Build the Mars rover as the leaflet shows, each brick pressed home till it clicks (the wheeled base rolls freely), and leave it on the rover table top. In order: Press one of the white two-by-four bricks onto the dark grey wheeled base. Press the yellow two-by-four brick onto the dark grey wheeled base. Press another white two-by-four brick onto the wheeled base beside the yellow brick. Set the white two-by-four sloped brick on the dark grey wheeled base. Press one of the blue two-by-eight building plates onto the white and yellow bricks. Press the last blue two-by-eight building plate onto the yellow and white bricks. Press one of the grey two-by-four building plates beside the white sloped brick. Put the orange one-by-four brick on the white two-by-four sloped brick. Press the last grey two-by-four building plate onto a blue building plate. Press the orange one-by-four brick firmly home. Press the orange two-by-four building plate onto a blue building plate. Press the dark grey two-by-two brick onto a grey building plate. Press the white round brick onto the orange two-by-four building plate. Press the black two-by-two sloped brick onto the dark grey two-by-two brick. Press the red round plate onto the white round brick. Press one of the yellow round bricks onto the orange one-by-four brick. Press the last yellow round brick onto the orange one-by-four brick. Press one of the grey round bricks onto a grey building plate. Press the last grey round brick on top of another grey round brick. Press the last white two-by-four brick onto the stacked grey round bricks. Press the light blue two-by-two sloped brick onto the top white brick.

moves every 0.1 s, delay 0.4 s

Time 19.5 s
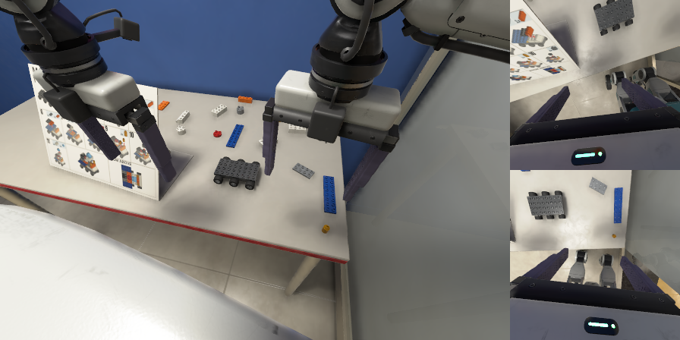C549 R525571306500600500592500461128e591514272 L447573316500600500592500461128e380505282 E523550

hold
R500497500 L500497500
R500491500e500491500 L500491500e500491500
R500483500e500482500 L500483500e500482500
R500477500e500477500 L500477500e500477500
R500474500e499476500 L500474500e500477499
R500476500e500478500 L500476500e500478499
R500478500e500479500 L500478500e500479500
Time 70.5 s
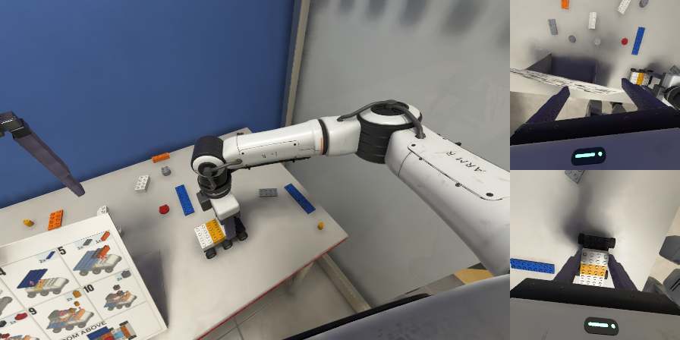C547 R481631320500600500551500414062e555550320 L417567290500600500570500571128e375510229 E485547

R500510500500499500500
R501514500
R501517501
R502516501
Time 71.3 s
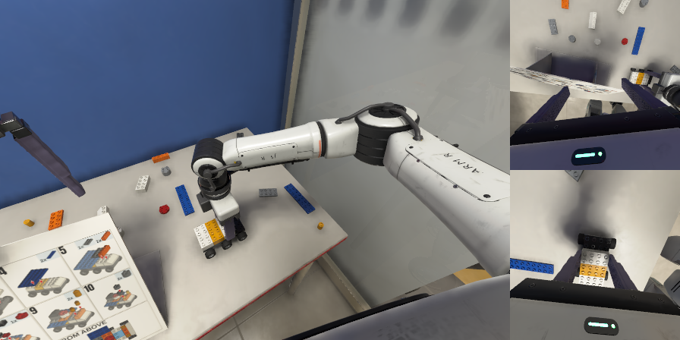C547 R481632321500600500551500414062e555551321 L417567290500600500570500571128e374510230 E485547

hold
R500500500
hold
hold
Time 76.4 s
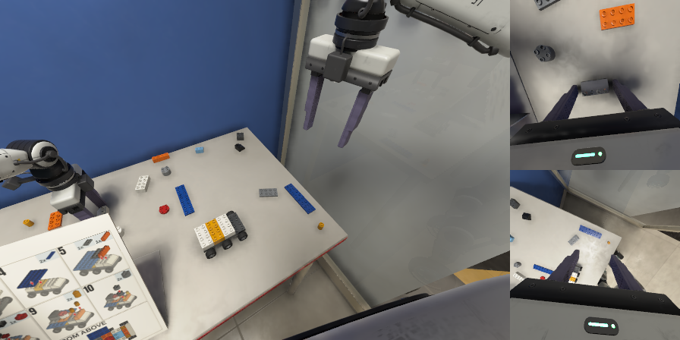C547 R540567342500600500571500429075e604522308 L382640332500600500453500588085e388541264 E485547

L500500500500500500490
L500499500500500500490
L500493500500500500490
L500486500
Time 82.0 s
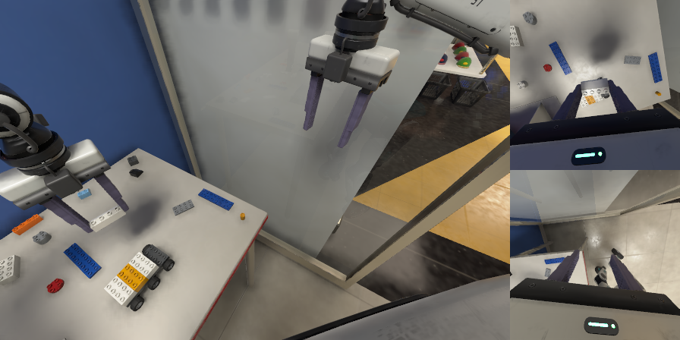C547 R540568342500600500571500429075e604522308 L420600309500600500571500570063e379519248 E485547

L521513491500529500500
L516521493499529499500e504506509
L511526494499529499500
L509527496500529500500
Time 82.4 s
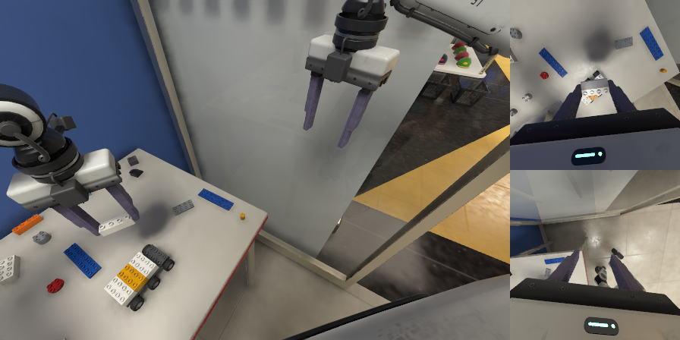C547 R540568342500600500571500429075e604522308 L428601305500600500590500543063e379519249 E485547

L507528497501529500500
L505528498501529500500
L504528498500528500500
L503525498500525500500e504508507
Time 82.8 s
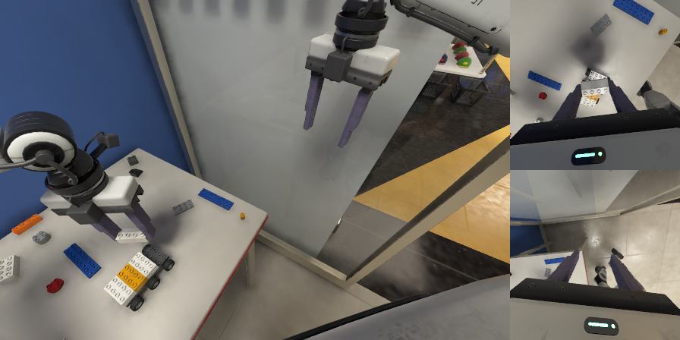C547 R540567342500600500571500429075e604522308 L435610302500600499600500500063e381521253 E485547

L502515499500515500500e502504504
Le500501501
hold
hold
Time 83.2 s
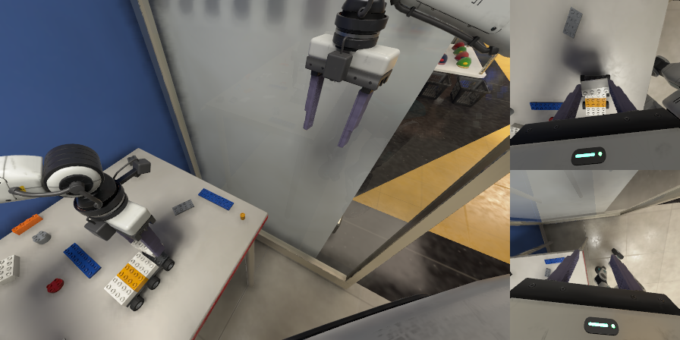C547 R540567342500600500571500429075e604522308 L437622301500600499591500458063e382528257 E485547

L499500500500500500500
hold
L500500500
hold
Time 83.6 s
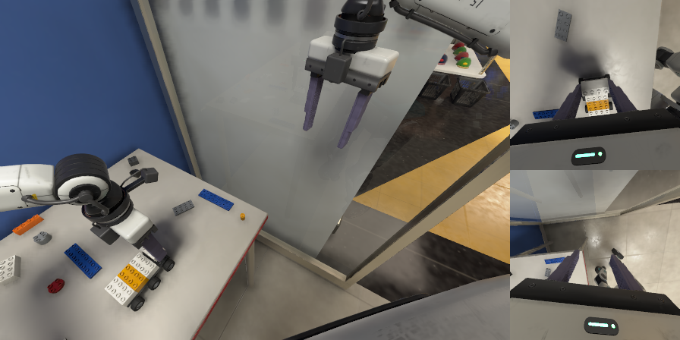C547 R540568342500600500571500429075e604522308 L438625301500600500587500450063e383529258 E485547

L500501500
L499503499
L498506499
L499506499
L500504500
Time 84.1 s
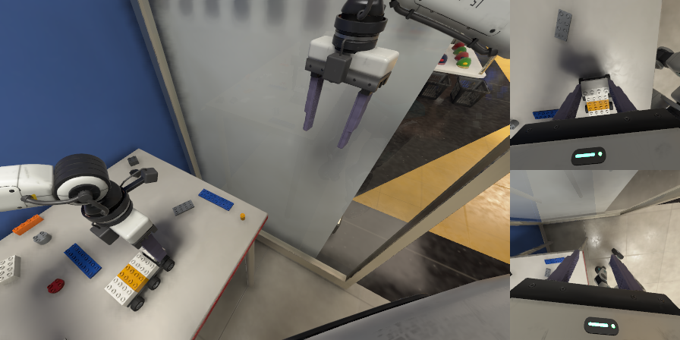C547 R540568342500600500571500429075e604522308 L437625301500600500587500450063e383529258 E485547

L500505500
L500507500
L500509499
L499510499
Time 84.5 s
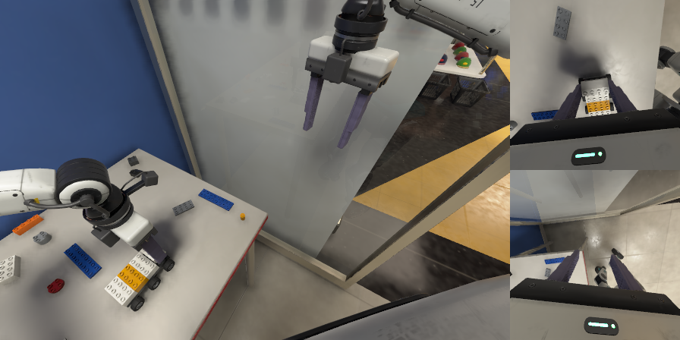C547 R540568342500600500571500429075e604522308 L437627301500600500587500450063e383530258 E485547

L499508500
L500505500
L501503500
hold
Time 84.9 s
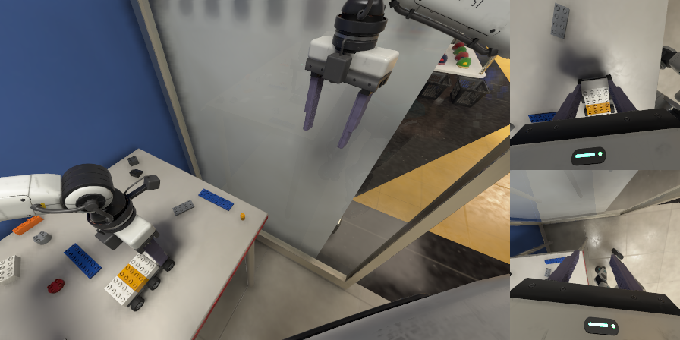C547 R540568342500600500571500429075e604522308 L437630301500600500587500450063e383532258 E485547

L500502499
hold
hold
L500500500
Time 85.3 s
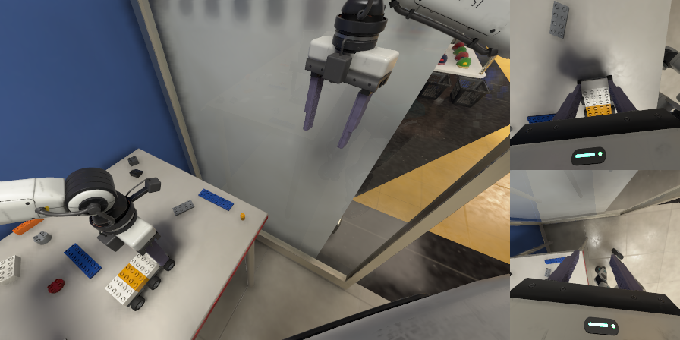C547 R540568342500600500571500429075e604522308 L437632301500600500587500451063e383533259 E485547

L500498500
L500497500
L500498500
L500501500
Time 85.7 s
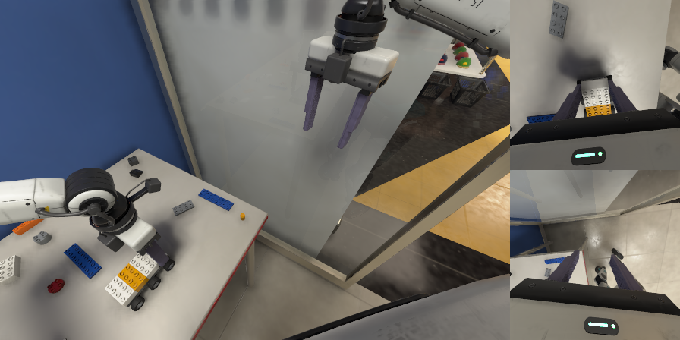C547 R540568342500600500571500429075e604522308 L437632301500600500587500450063e383533258 E485547

L500504500
L500507500
L500510500
L500514499
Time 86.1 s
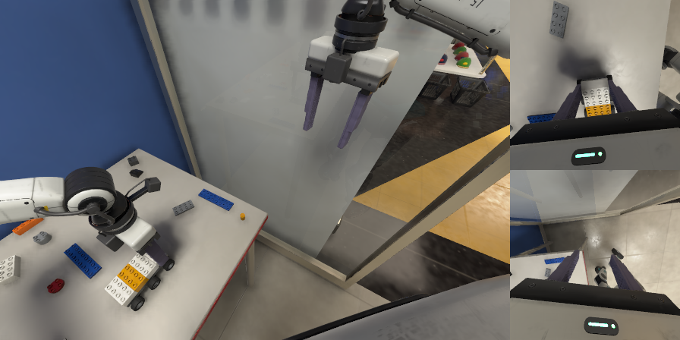C547 R540568342500600500571500429075e604522308 L437632301500600500587500450063e383533258 E485547

L499517497
L499515497
L498510497
L498504496
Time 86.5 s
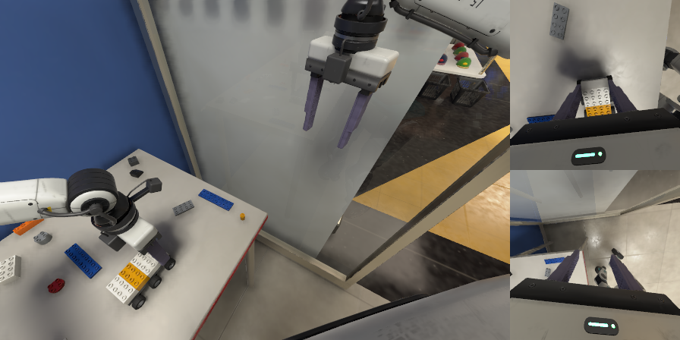C547 R540568342500600500571500429075e604522308 L437633302500600501587500450063e383533259 E485547

L498499497
L499498498
hold
hold
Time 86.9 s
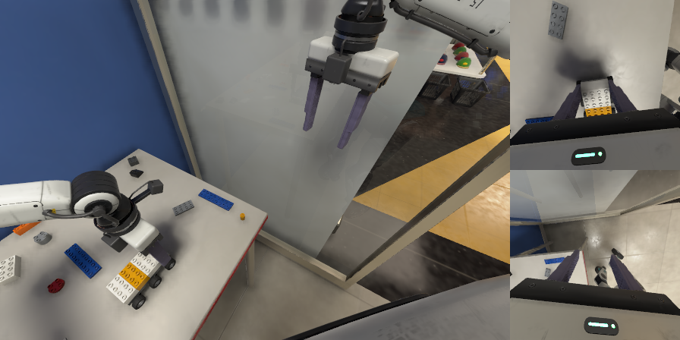C547 R540568342500600500571500429075e604522308 L437634302500600500587500450063e383534260 E485547

hold
hold
L500499500500500500513
hold
hold
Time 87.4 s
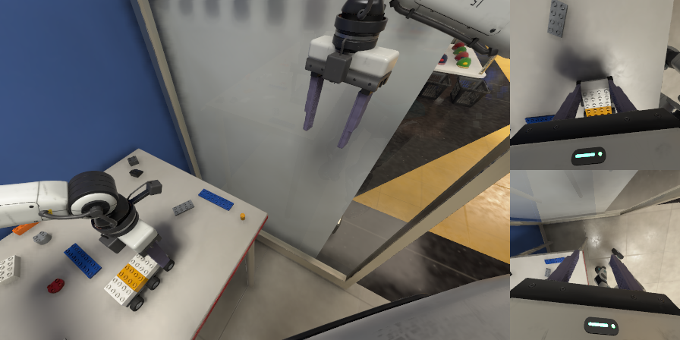C547 R540568342500600500571500429075e604522308 L437634301500600500587500450063e383534259 E485547

hold
L500496500
L500487500
L500480500
L500479500
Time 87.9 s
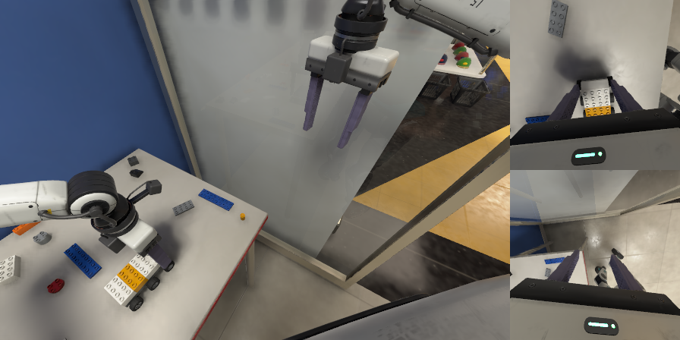C547 R540568342500600500571500429075e604522308 L437633301500600500587500450076e383534259 E485547

L499484498e498489496
L497492495
L497499495
hold
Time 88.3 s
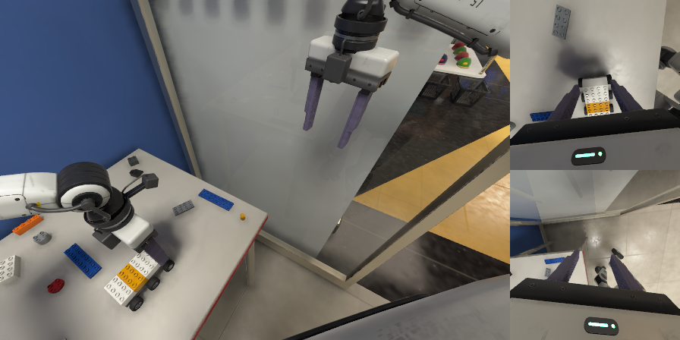C547 R540568342500600500571500429075e604522308 L437627301500600500587500450076e382532257 E485547

hold
L500500500500500500460
L500500499500500500460
L500500500500500500460
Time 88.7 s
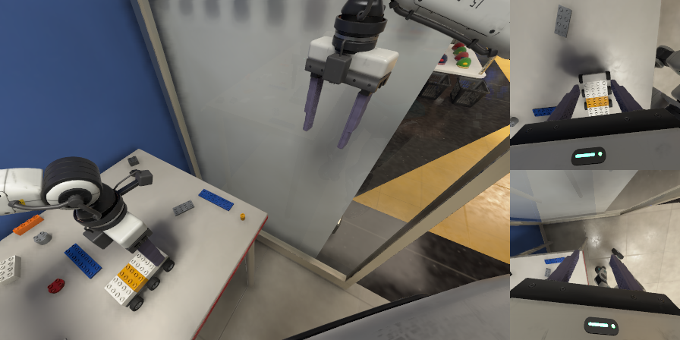C547 R540568342500600500571500429075e604522308 L436624299500600500587500450076e381529255 E485547

L500500500
L500500500500500500460
L500500500500500500462
hold
hold
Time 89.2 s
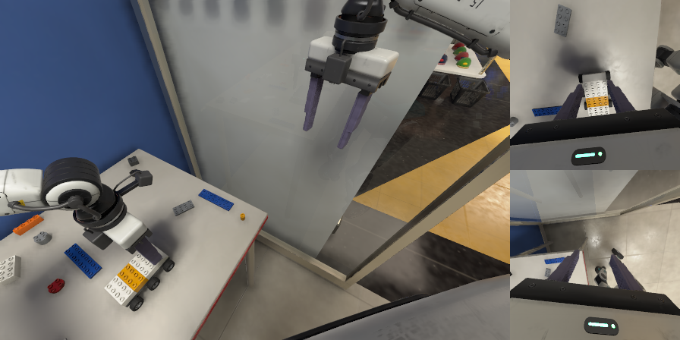C547 R540568342500600500571500429075e604522308 L436624299500600500587500450049e381529255 E485547

hold
hold
hold
hold
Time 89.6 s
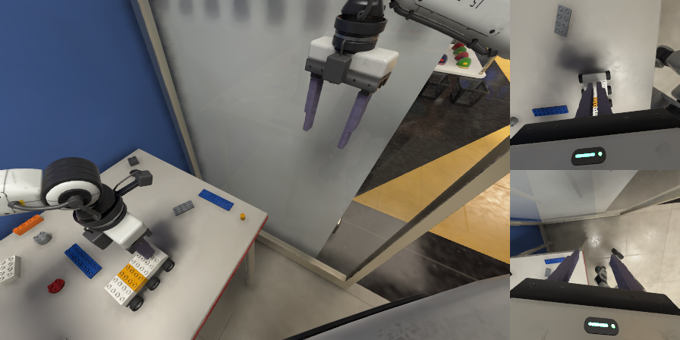C547 R540568342500600500571500429075e604522308 L436624299500600500587500450000e381529255 E485547

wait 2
L500504500
L500508500
L500508499
L500506500
L500508500
L500511500
L500512500
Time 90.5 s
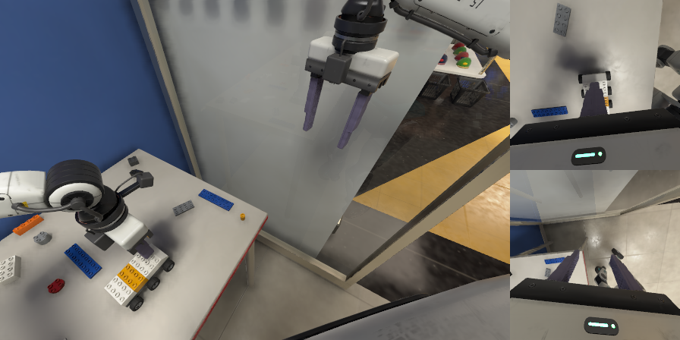C547 R540568342500600500571500429075e604522308 L436626299500600500587500450000e381530256 E485547

L499516498
L498517497
L497515496
L497508496
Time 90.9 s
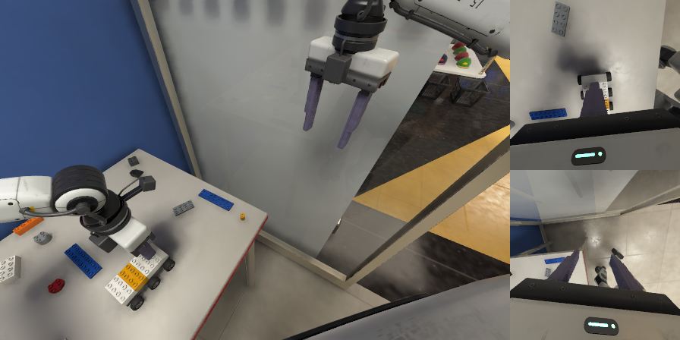C547 R540568342500600500571500429075e604522308 L436629299500600501587500450000e382531256 E485547

L497501496
L498500498
hold
L500500500
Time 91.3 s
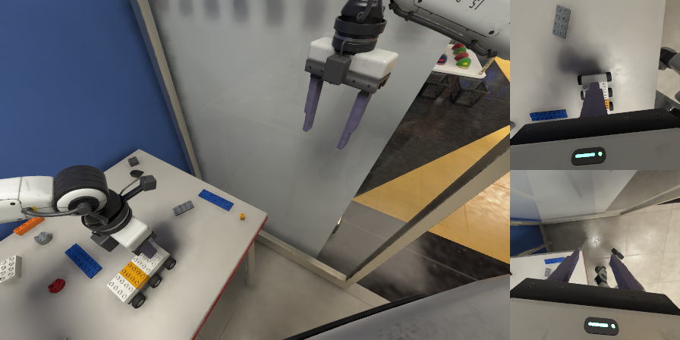C547 R540568342500600500571500429075e604523308 L436629300501600502587500450000e381532257 E485547

hold
hold
hold
L500498500500499500500
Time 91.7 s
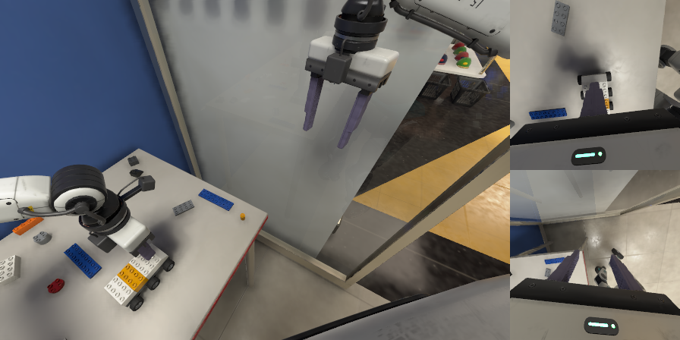C547 R540568342500600500571500429075e604522308 L436628299500600500587500450000e381531256 E485547

L498490500500493500500
L495483500500485500540
L489485500500477500540
L483490501500471500540e494494488
L480494501500468500540e494495488
